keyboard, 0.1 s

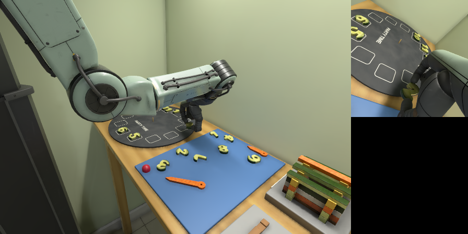R 57 358 637, -1 100 0, -44 -1 90, 23, tips 22 27 129, 22 85 130, 8 53 80, -14 50 72. Base. Camera 1270, 0 44 90, 100 0 0

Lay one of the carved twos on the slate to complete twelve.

> a4 w23 e6 x3
